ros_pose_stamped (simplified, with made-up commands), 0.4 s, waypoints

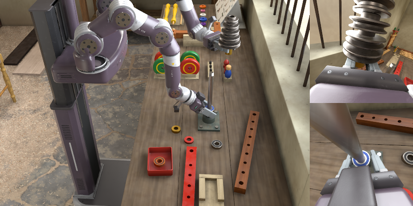R 539 -70 864, 73 18 -66, 23 -97 0, 56. L 614 56 1121, 67 -74 0, -74 -67 0, 30. Base. Camera 447 -1319 1869, -10 79 -61, 99 9 -5
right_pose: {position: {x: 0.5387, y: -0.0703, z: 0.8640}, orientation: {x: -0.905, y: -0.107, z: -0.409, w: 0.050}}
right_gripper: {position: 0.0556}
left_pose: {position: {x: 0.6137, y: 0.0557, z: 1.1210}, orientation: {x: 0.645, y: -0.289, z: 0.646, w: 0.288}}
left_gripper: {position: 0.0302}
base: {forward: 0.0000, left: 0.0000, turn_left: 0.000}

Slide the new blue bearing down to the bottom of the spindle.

right_pose: {position: {x: 0.5362, y: -0.0718, z: 0.8653}, orientation: {x: -0.906, y: -0.107, z: -0.406, w: 0.050}}
right_gripper: {position: 0.0561}
left_pose: {position: {x: 0.6115, y: 0.0551, z: 1.1267}, orientation: {x: 0.642, y: -0.288, z: 0.650, w: 0.289}}
left_gripper: {position: 0.0004}
base: {forward: -0.0001, left: -0.0002, turn_left: 0.000}
